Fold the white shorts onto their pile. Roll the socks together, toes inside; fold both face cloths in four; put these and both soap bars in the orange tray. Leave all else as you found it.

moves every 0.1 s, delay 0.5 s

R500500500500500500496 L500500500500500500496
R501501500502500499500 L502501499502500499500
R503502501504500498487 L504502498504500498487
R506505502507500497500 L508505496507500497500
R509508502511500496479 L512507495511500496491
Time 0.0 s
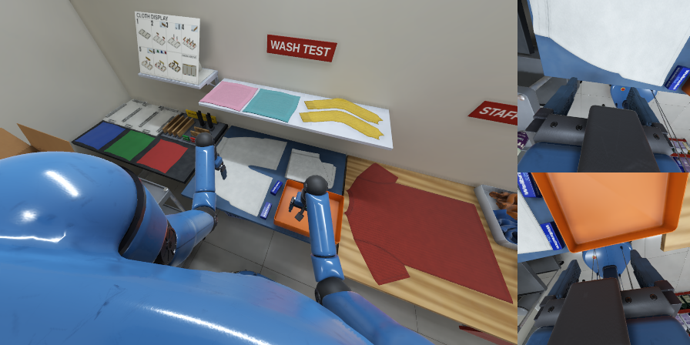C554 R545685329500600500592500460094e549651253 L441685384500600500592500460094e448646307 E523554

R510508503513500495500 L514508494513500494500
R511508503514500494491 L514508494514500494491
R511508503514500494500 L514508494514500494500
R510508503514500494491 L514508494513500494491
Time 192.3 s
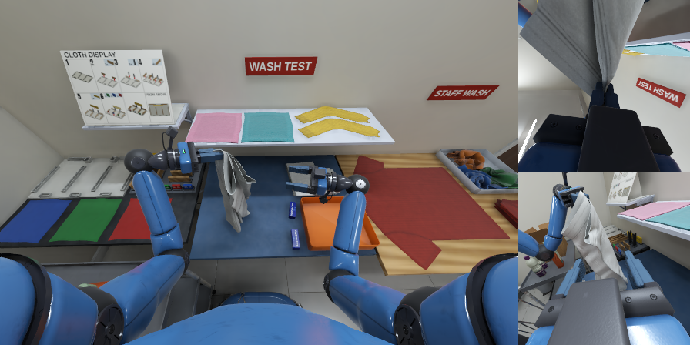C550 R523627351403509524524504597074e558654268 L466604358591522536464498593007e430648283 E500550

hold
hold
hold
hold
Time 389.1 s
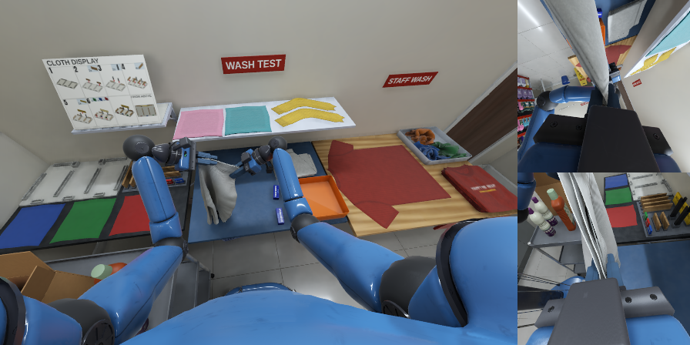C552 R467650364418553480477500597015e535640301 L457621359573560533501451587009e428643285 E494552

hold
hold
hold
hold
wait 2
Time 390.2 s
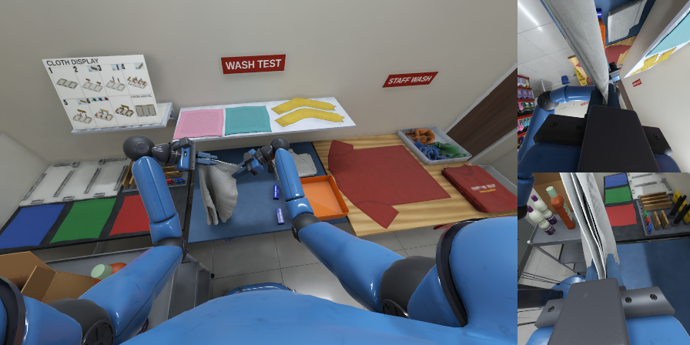C552 R469651365418553480477500597015e536640301 L457621359573560533501451587009e428643285 E494552

R499499500499500504500
R499499499498500507500
R499498499498500509500
R499497499498500510500
R498497498498499510500
R498497498497499510500
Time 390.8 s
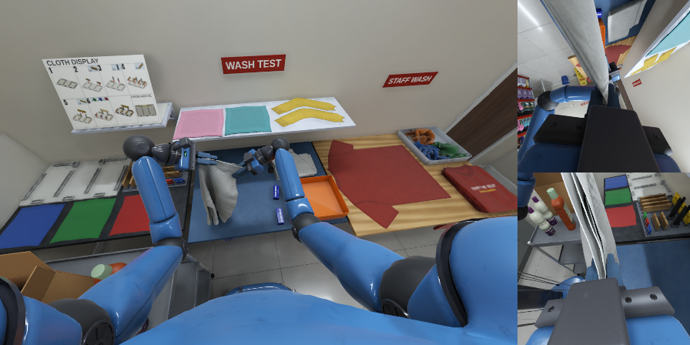C552 R469650365416551480477500597015e536640301 L457621359573560533501451587009e428643285 E494552

R498497499497499511500
R498498499498500511500
R499498499498500510500
R499497499497499510500
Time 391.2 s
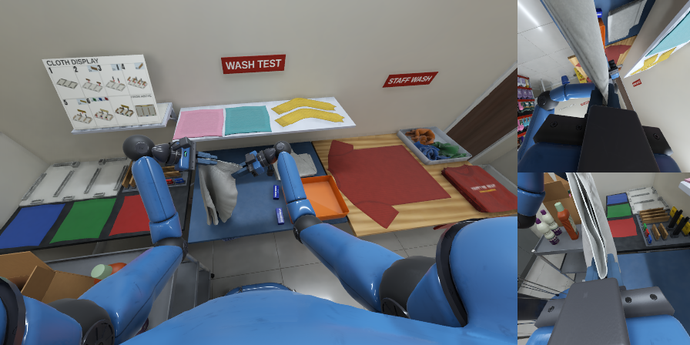C552 R468650365410539478477500597015e537641300 L457621359573560533501451587009e428643285 E494552

R499496500497499511500
R499497499498500510500
R499498499498500509497
R499498499498499507496
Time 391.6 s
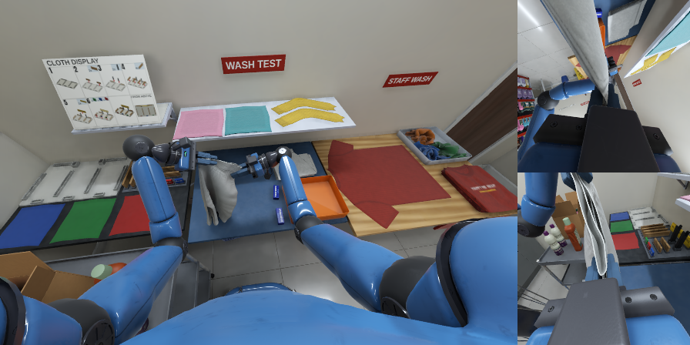C552 R467649364406523476476500597015e538641300 L457621359573560533501451587009e428643285 E494552

R500498499499499505509
R500499499499500503500
hold
hold
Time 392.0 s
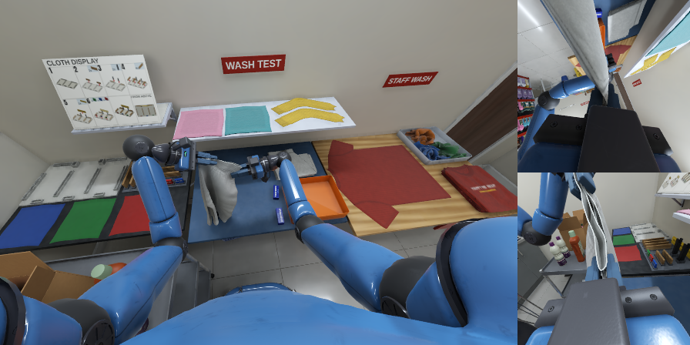C552 R467648364403507475475500597015e538641300 L457621359573560533501451587009e428643285 E494552

hold
hold
R500500500500500500493
R500500500500500500493
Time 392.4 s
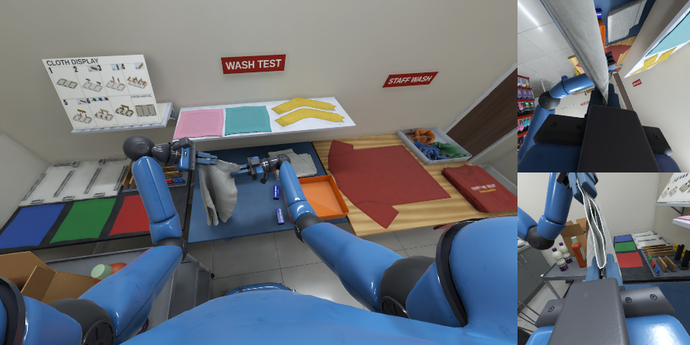C552 R466647364403500474474500597014e538640301 L457621359573560533501451587009e428643285 E494552

R500499499500500500493
R500499499
hold
hold
hold
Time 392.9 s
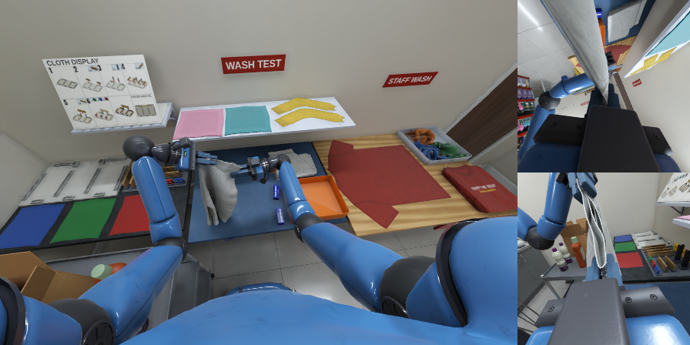C552 R466647364403500474474500597014e538640301 L457621359573560533501451587009e428643285 E494552

hold
hold
hold
hold
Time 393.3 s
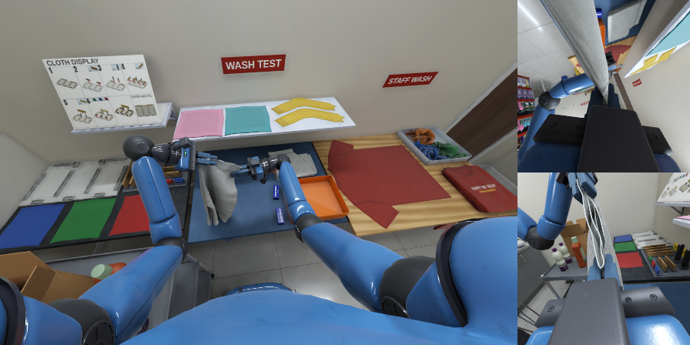C552 R466647364403500474474500597009e538640301 L457621359573560533501451587009e428643285 E494552

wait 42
R501497500501500499500 L499499500499500499500
R501495500501501497500 L498498501498500496500
R502493501500502496500 L498497501497499494500
R502492501500503495500 L497497502496499493500
R503489501501502494500 L496497502496499491500
R503489501501502494500 L496496502496498490500
R503489502501503494500 L496496503495498490500
R503489502501503494500 L496497503495498491500
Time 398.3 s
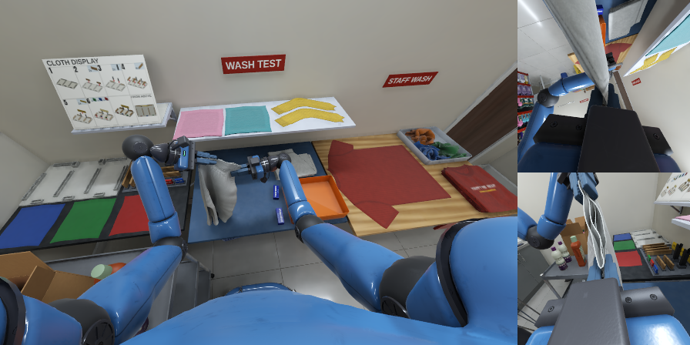C552 R467646364403503475475500597009e538641300 L456621359575557532498454589009e428643286 E494552

R504489502501502494500 L496497503495498491500
R504489502501503494500 L496496503495499490500
R503488502501503494500 L496496503495499490500
R503489501501503494500 L496497503495498490500
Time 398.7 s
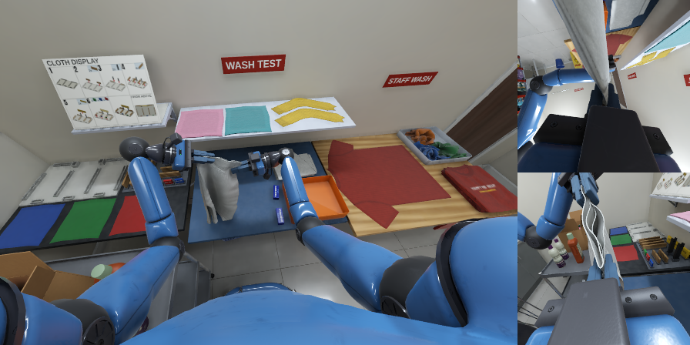C552 R468642365403512479479501598009e539642299 L455620360582549530490461591009e426643285 E494552

R504489501501503494500 L495497503495498490500
R504489501501502494500 L495496503495498490500
R503488502501502493500 L496496503495498490500
R503488502501503493500 L496496503495499491500
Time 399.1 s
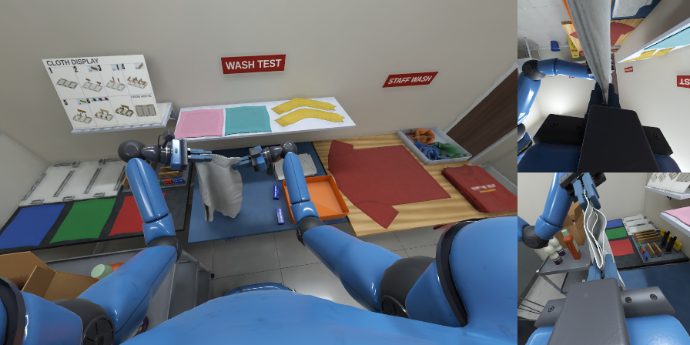C552 R469637366404522484484501599009e540642299 L453618362588538528483470594009e424643285 E494552

R504488502501503494500 L495497503495499491500
R504489502501502494500 L495496504495498490500
R503489501501502495500 L496496503495498490500
R503490501501502495500 L496497502495498492500
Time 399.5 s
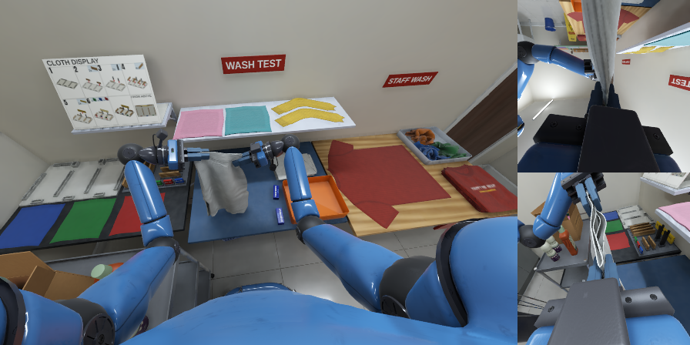C552 R471632367406532488488501599009e539641300 L451617364592526528476481595009e423643284 E494552

R503492501501502496500 L497498502496499494500
R502494500501501497500 L498498501498499495500
L498498500499499497500
R501498500 L499499500
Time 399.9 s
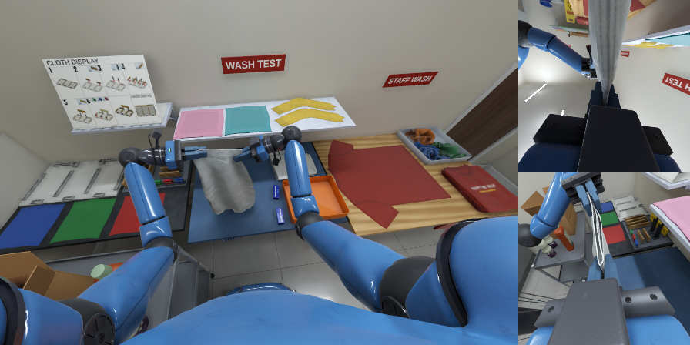C552 R473628368409542492492501600009e539640302 L449616365595515528473492596009e422643283 E494552

hold
hold
hold
hold
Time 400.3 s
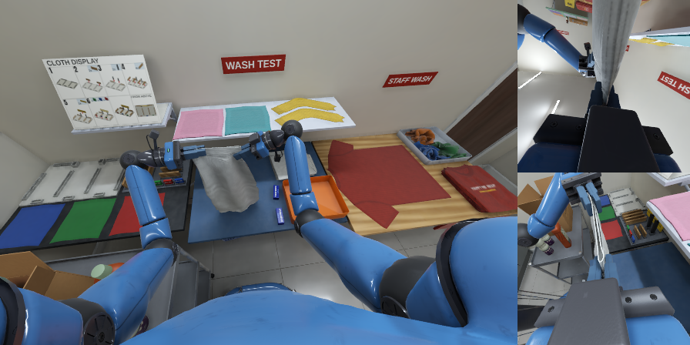C552 R473625369412547495494500600008e538638304 L447615366595507529471500596009e421643283 E494552

hold
hold
hold
hold
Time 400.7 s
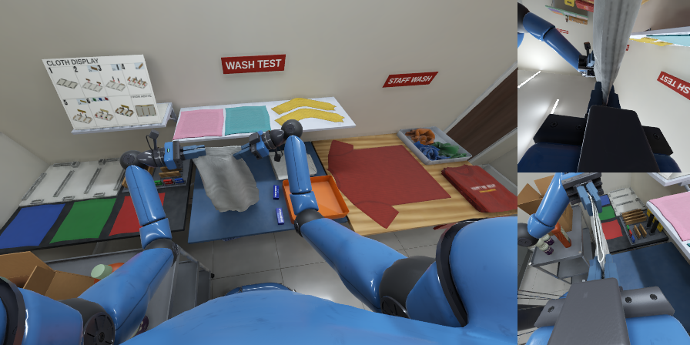C552 R473625369412547495494500600008e538638304 L447615367595507529471500596009e421643283 E494552

hold
hold
hold
hold
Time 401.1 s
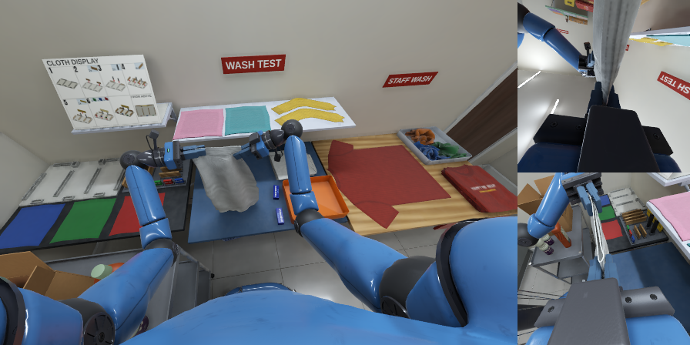C552 R473625369412547495494500600008e538638304 L447615367595507529471500596009e421643283 E494552

hold
hold
hold
hold
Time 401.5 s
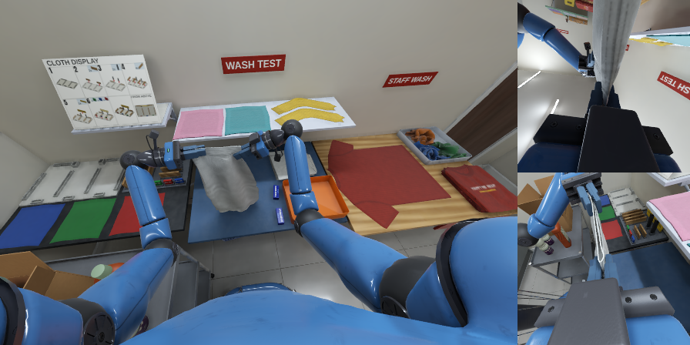C552 R473625369412547495494500600008e538638304 L447615367595507529471500596009e421643283 E494552

hold
hold
hold
hold
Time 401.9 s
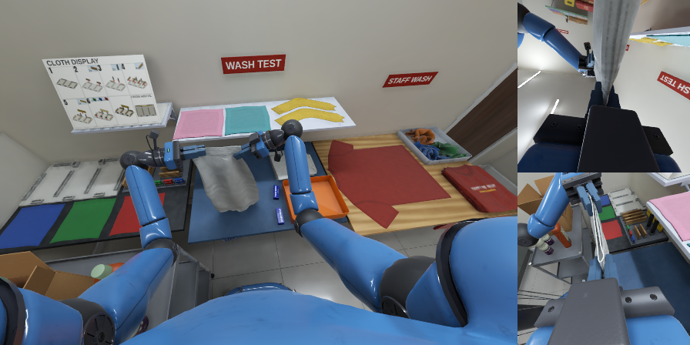C552 R473625369412547495494500600008e538638304 L447615367595507529471500596009e421643283 E494552

hold
hold
hold
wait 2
R501502503 L499503502
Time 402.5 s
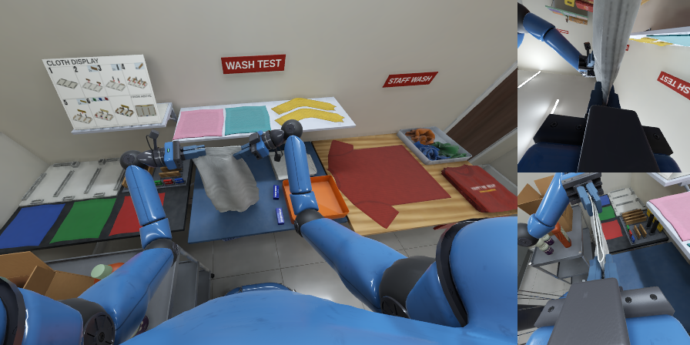C552 R473625369412547495494500600008e538638304 L447615367595507529471500596009e421643283 E494552

R501507507 L499508506
R501511509500501500500 L498512508
R501514508 L498515507
R501517503 L498518502
R501519497 L498520496
R501520491 L498520491
R501520487 L498519487
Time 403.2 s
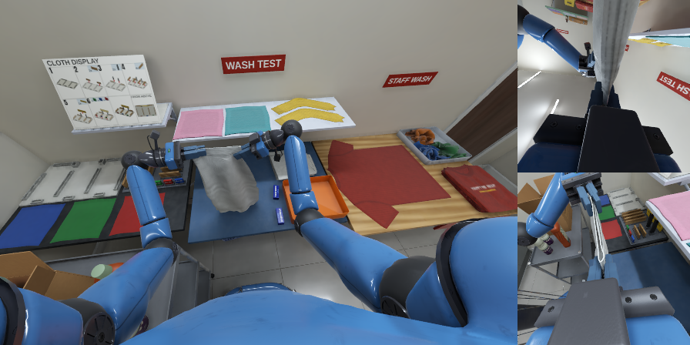C552 R473626370412547495494500600008e538638305 L447616368595507529471500596009e421643283 E494552

R501517486 L498518485
R500516485501499501500 L498516485501499501500
R500514484502499501500 L498514484502499501500
R501513483503499500500 L499512482502499502500
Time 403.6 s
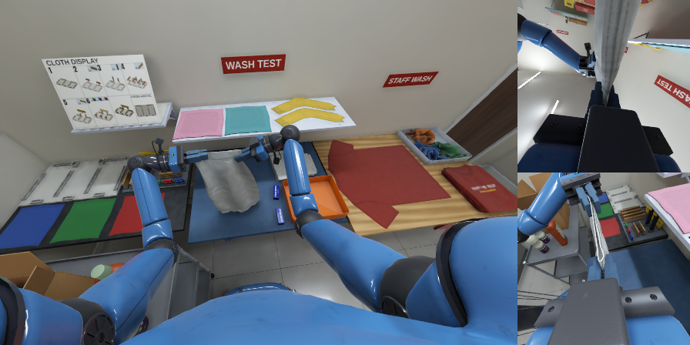C552 R473634372412547495495500600008e538639302 L447624369595507529471500596009e422644282 E494552

R501511482503498500500 L499511480503499502500
R501510480503498501500 L498510479503499501500
R501510479503499501500 L498510478502499501500
R501509478503499500500 L499510477502499501500
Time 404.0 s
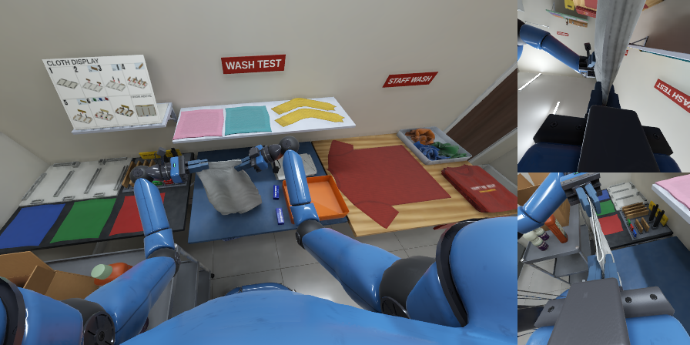C552 R473642366412547495494499600008e539644296 L447632364595507530470499595009e424647276 E494552

R500509478503498500500 L499509477503498501500
R500510479502498501500 L498509478503498502500
R501511481502498501500 L499510479502499502500
R501511482503498500500 L499511480502499501500
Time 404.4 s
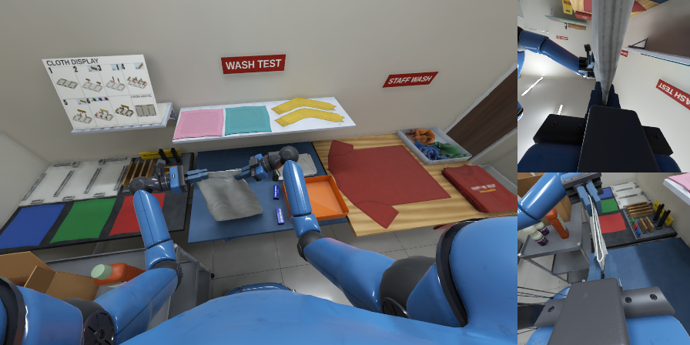C552 R472647358412547495492494600008e540648288 L446638355595508532469495595009e426651267 E494552

R501513483502499500500 L499513483502499501500
R501514484 L499514485502499501500
R501515486 L499515486500498501500
R501516487 L499516486499498500500
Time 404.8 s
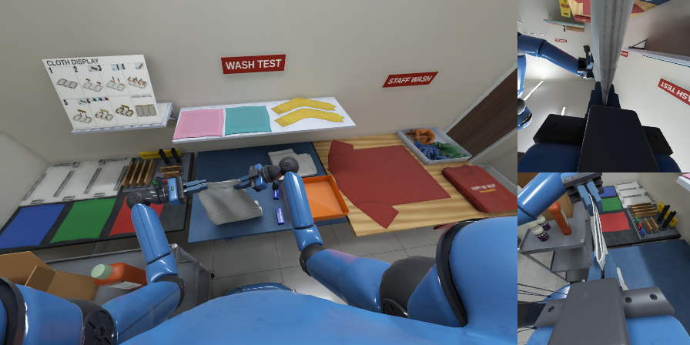C552 R472652349412547496490490599008e541652279 L446642346594509534467490594009e430654258 E494552

R501517487499501500500 L499517487498498500500
R501518487498501500500 L499518488498498501500
R501519487 L499519489498498501500
R501520489498501500500 L499520489498498500500
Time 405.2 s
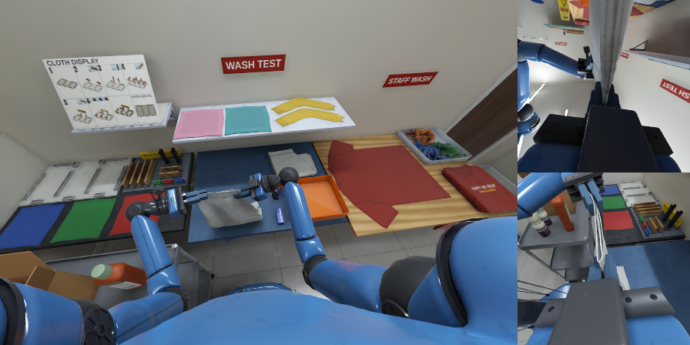C552 R472657342412547495488487599008e543654271 L446648338593509536466487593009e434656251 E494552

R501521490 L499520490498498500500
R501522490498501500500 L499521491498498500500
R501520491 L499520492499498501500
R501519491499501500500 L499519493499498501500
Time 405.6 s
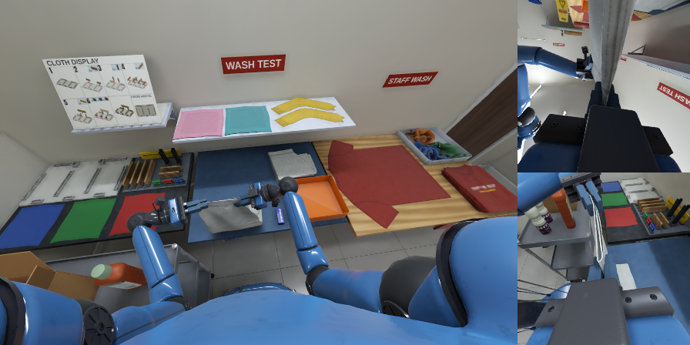C552 R472665337412547496489489599008e544655264 L446656333592510538463489592009e437656245 E494552

R501516493499501500500 L499516495
R501512496 L499511496499499500500
R501507498499500500500 L499505498
hold
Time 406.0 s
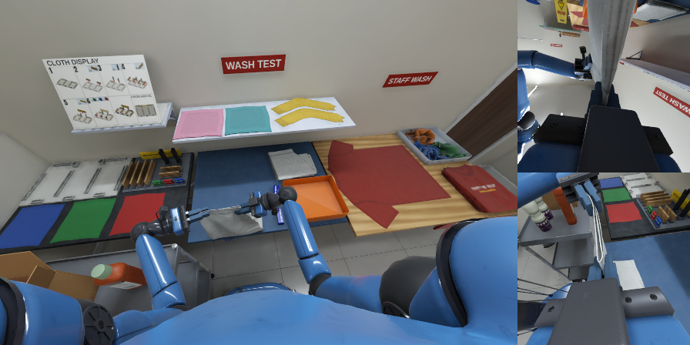C552 R472674332412547496490491599008e546656259 L446665328591511540461492592009e440657241 E494552

R501500499 L499500500
hold
hold
hold
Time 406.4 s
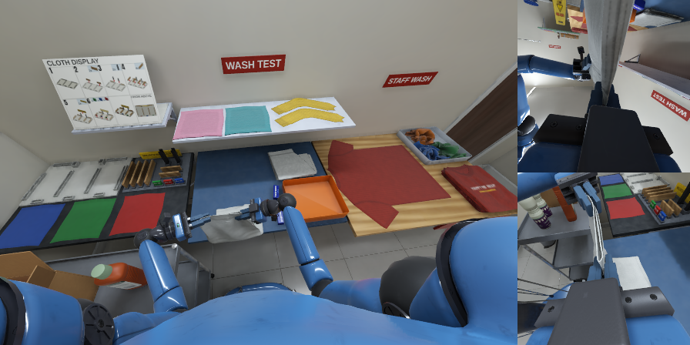C552 R472681330412547496491492599008e547656256 L446672326590512541459493591009e442657239 E494552

hold
hold
hold
hold
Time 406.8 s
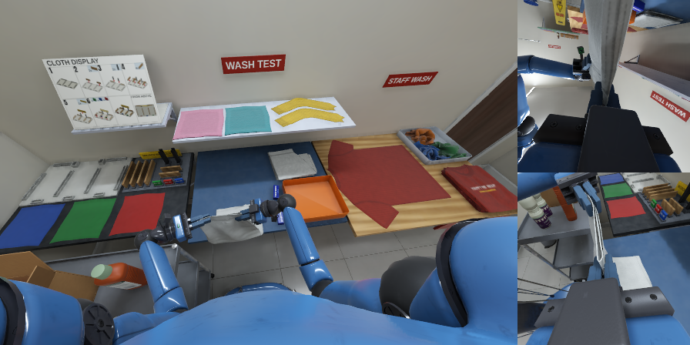C552 R472682329412547496491493599008e547656255 L446672326590512542459493591009e442657238 E494552

hold
hold
R501499500
hold
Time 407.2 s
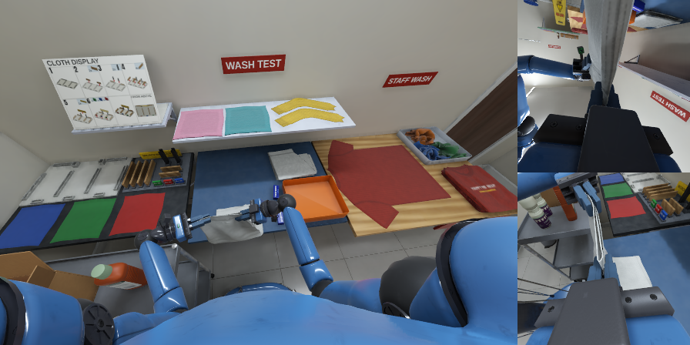C552 R472682329412547496491493599008e547656255 L446672326590512542459493591009e442657239 E494552

L499498500
Re500506500 Le501506499
Re500511500 L499499500e501511499
Re500512500 Le501512499
Re500512501 L499498500e501512499
Re500514501 Le500514499
Re500515502 Le500515500
R501498499e499516502 Le500516500
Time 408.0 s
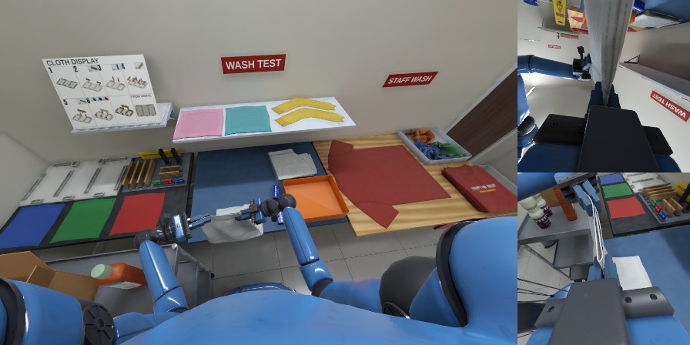C552 R472681329412547496491493599008e547656255 L446671326590512542459493591009e442657239 E494552

Re499518503 Le500518500
Re499519504 Le499519501
Re499519504 Le499520501
Re499519505 Le499520502
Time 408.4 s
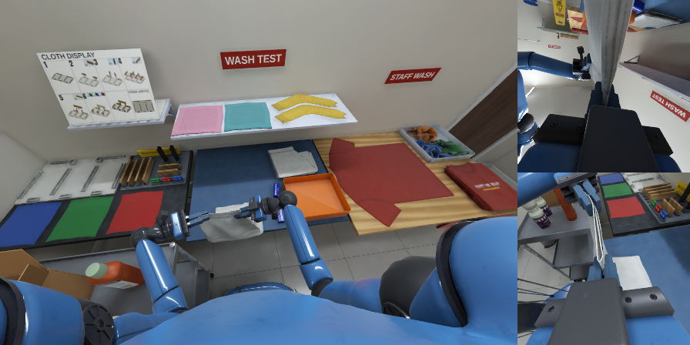C552 R472675329412547496491493599008e546656256 L446666326590512542459493591009e442657238 E494552

Re498519506 Le498520502
Re498519506 Le498520503
Re498519507 Le497520503
Re498519507 Le497520504
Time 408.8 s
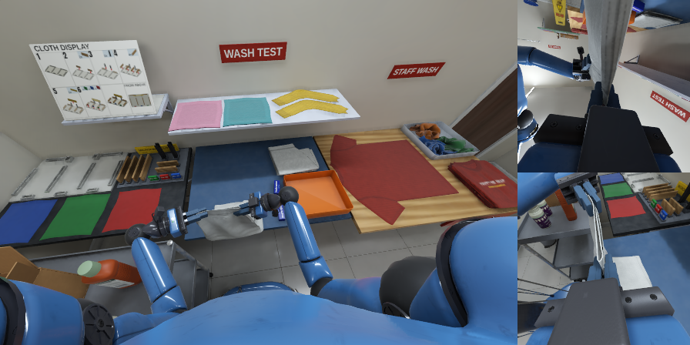C552 R472667329412547496491493599008e546656257 L446658326590512542459493591009e442657238 E494552

Re498519508 Le497520504
Re497519509 Le496520505
Re497519509 Le496520505
Re497518510 Le495520506
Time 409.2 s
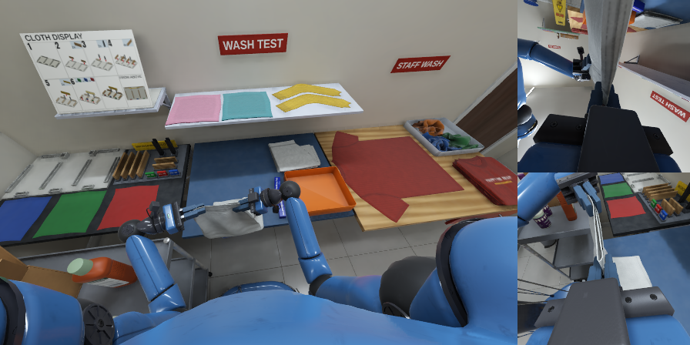C552 R472658329412547496491493599008e545656259 L446649326590512542459493591009e441657239 E494552

Re497518510 Le495520506
Re497518510 Le495520507
Re497518511 Le494519507
Re497517512 Le494519508
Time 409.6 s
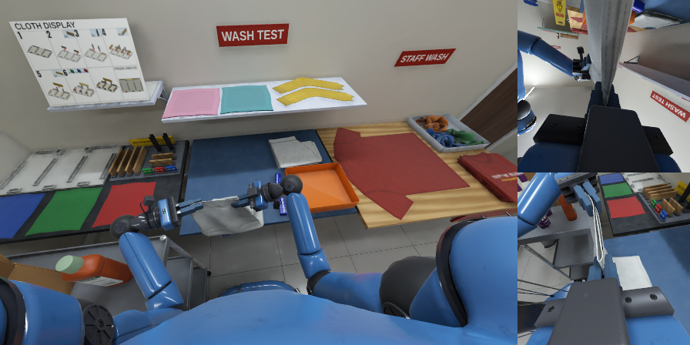C552 R472649329412547496491493599008e544656263 L446640326590512542459493591009e440657241 E494552

Re497517512 Le493519508
R501500500e497515511 Le494517508
Re497512509 Le495514507
Re498509508 Le496511505
